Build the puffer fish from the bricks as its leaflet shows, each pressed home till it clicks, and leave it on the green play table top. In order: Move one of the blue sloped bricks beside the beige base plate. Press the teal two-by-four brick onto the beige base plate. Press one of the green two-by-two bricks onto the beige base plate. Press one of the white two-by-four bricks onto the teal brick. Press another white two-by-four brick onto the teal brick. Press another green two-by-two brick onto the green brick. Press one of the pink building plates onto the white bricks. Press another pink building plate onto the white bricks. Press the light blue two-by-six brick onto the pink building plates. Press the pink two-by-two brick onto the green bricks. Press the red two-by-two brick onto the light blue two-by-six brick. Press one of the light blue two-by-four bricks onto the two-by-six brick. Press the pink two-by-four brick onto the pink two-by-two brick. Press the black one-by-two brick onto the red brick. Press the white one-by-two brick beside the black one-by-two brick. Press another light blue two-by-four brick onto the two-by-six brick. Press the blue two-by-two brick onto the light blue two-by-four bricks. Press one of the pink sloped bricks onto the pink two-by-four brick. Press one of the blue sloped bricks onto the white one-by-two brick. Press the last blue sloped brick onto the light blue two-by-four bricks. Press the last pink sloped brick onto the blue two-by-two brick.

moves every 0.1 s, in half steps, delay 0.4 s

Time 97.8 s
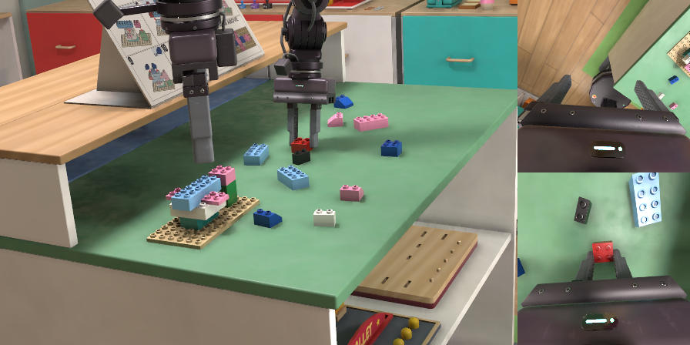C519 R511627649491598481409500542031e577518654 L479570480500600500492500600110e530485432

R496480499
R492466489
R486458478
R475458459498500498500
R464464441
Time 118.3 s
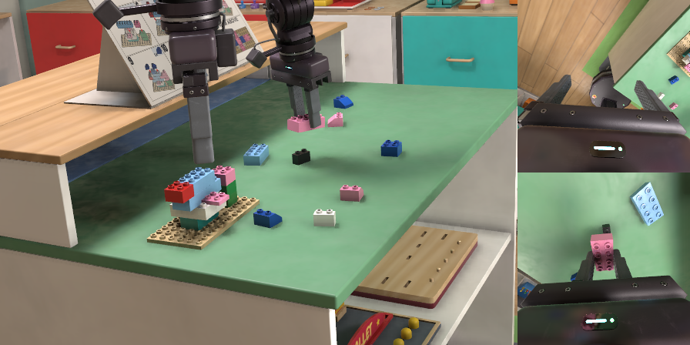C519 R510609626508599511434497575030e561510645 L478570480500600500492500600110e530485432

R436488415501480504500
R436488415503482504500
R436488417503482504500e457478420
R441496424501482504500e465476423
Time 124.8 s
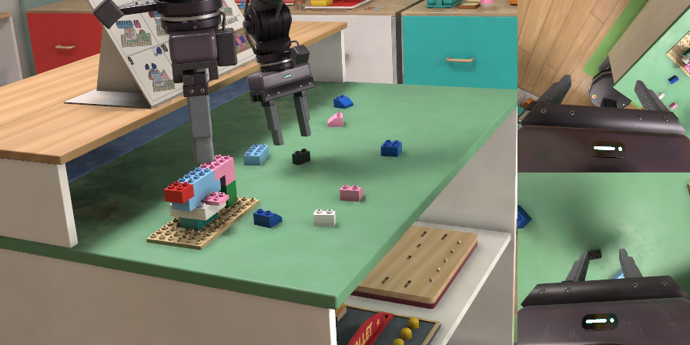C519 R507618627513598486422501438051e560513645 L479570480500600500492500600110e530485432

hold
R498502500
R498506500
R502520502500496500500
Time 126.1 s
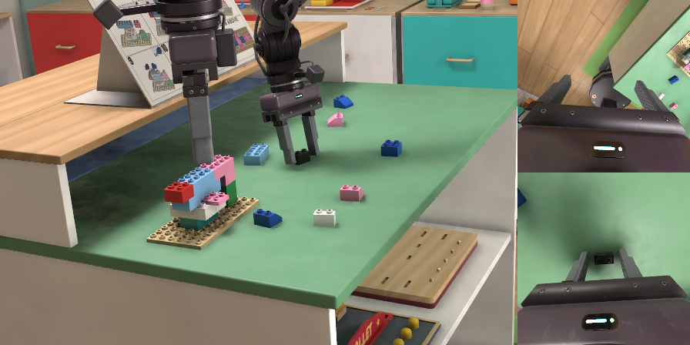C519 R510627630514598485426500432051e560518645 L479570480500600500492500600110e530485432

R496504501500500500460
hold
R498502500
R498492500
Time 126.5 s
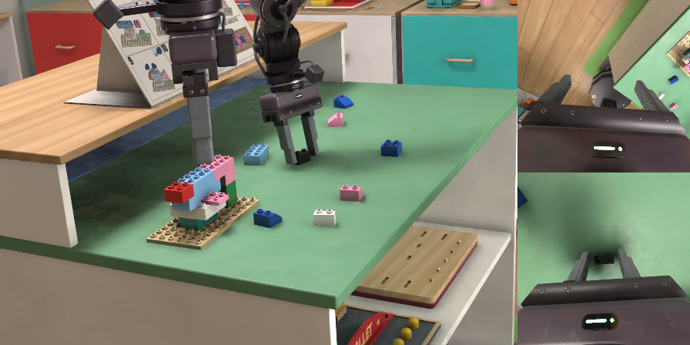C519 R510627630514598485426500432033e560518645 L478570480500600500492500600110e530485432

R495482497
R487470484502506500500
R477458469502514500500
R465454449504522501500
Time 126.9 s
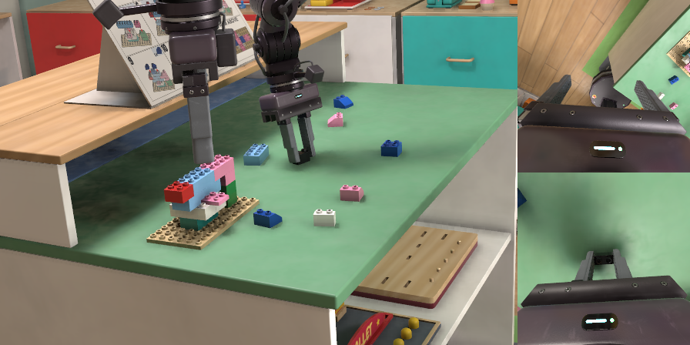C519 R510626630514598485426500432031e560518645 L478570480500600500492500600110e530485432

R457456434507530503500
R451460423507534503500
R446462420507534503500
R446464418505536503500
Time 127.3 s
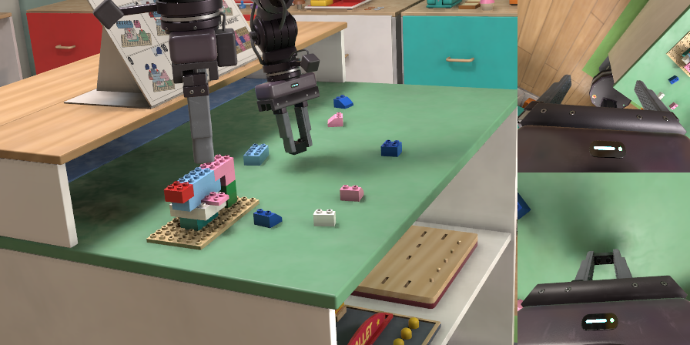C519 R507618625512598485421501438031e560515644 L479570480500600500492500600110e530485432

R446464418505536503500e469488471
R446468420505536503500e466486465
R446474420503536504500e465488457
R446482418503536506500e464484451
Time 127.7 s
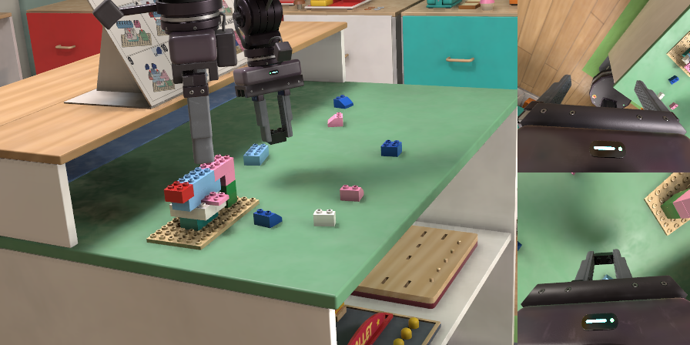C519 R496608607506599488408501461031e553513639 L479570479500600500492500600110e530485432

R446488418503538506500e465484449
R448492417501538506500e466492441
R446492418501536506500e468500438
R446494420501536506500
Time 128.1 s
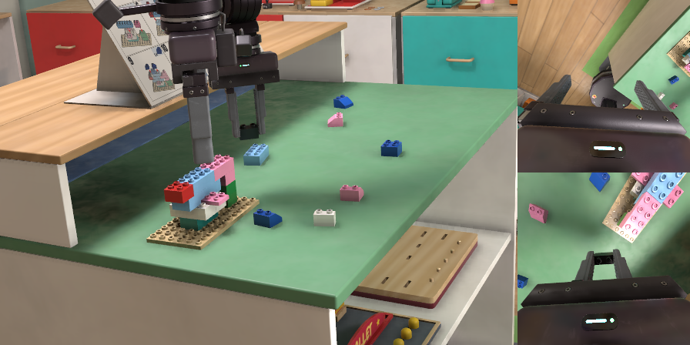C519 R483600586499600490400498492031e543511627 L478570479500600500492500600110e530485432

R449498421499536506500
R452504427499532506500
R457510438499528504500
R469522456499522504500
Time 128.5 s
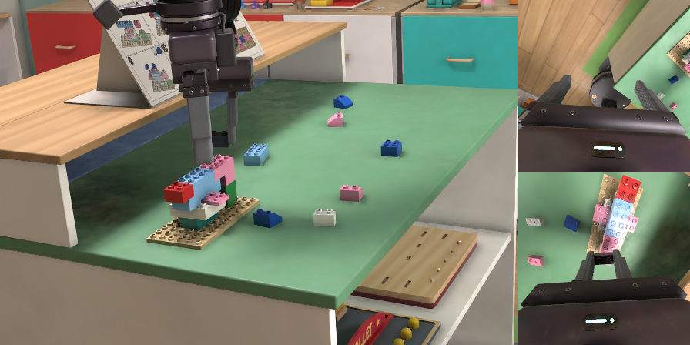C519 R473598570493599493402494517031e535511611 L478570479500600500492500600110e530485432

R477530473499514504500
R488528490
R494522499
R496514501
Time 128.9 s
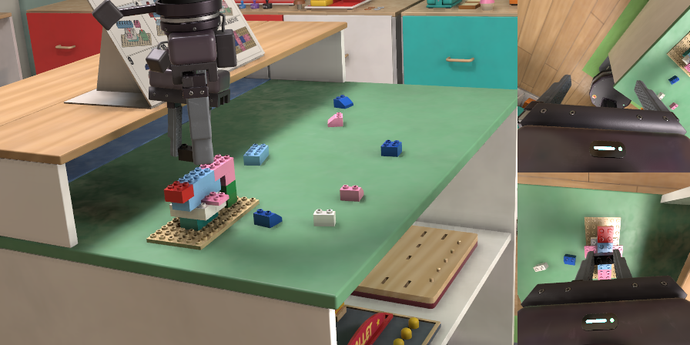C519 R464599554488599494409491540031e531515595 L478570479500600500492500600110e530485432

hold
hold
hold
R496510503
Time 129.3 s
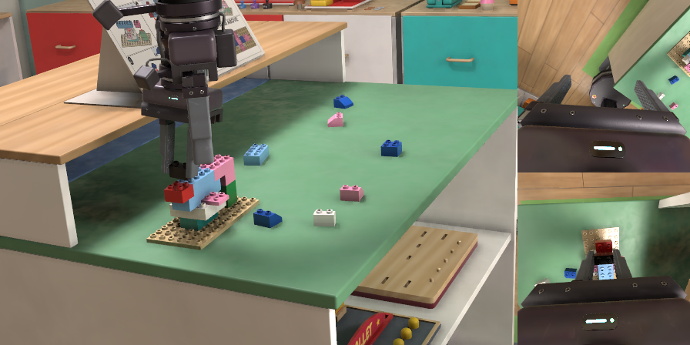C519 R462604552486599494411490544031e531517592 L478570479500600500492500600110e530485432

R494514503
R497512505
R497506507
R495504507500502498500
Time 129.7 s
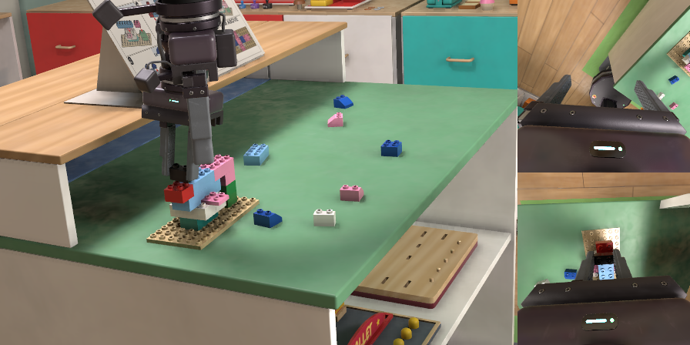C519 R462604552486599494411490544031e531518592 L479570479500600500492499600110e530485432

R491506506495502497500
R492506503493500497500
R494508503489500498500
R496506503485500494500
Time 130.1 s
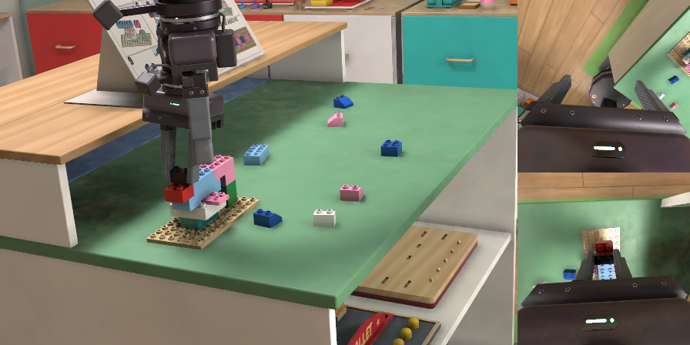C519 R462605553486599494411490544031e531518592 L479570479500600500492499600110e530485432

R496508503483500495500
R496512501489500496500
R496516501
R496516501
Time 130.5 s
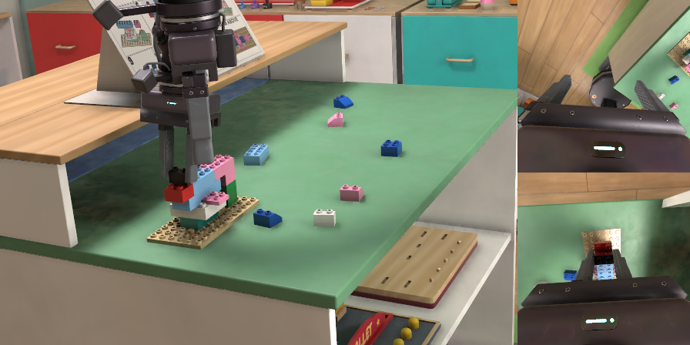C519 R461605553489598486411497545031e531519594 L479570479500600500492499600110e530485432

hold
hold
R496508501500500500510
R496506501500500500509
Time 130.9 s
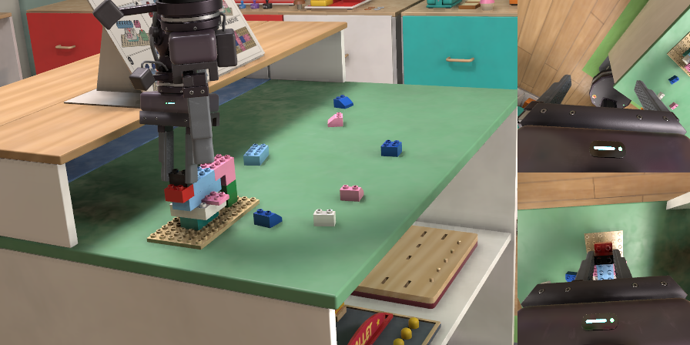C519 R461606553491598481411500545031e531521595 L479570479500600500492499600110e530485432

R496504501
hold
hold
hold
R496494503
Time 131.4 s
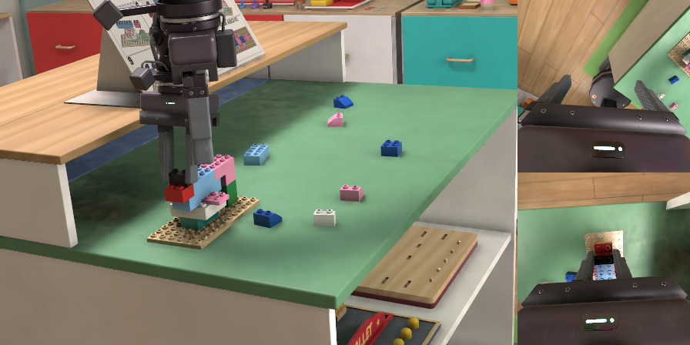C519 R461606553491598481411500545041e531521595 L478570479500600500492500600110e530485432

R496482503
R498466502
R506456501502498498512
R523462502504496497500
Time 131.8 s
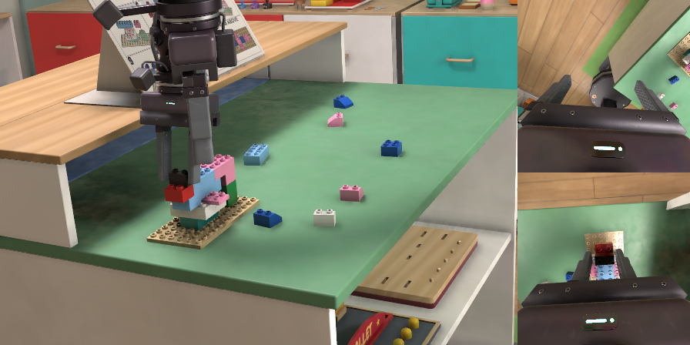C519 R461605553491598481411500545040e531520596 L478570479500600500492499600110e530485432

R541482503506494499500
R562510506508492499500e514488563
R578532508508490497500e518488560
R588544508509488494500e517492552 Le509498490
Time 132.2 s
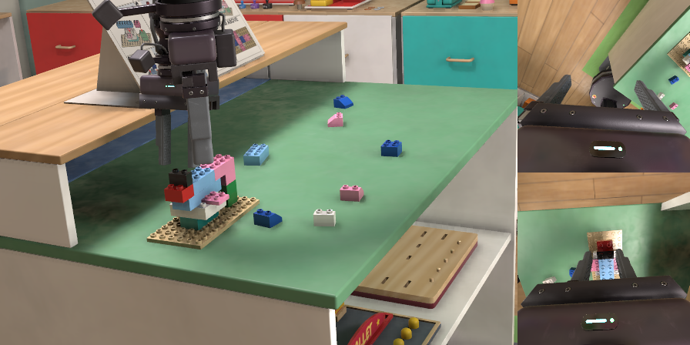C519 R463597553491598482410500544040e532515600 L478570479500600500492499600110e530485432

R590546508509488494500e515502544
R594552507509488494500e516512538
R592550507509488494500e513512530
R588550508509488494500e509514521
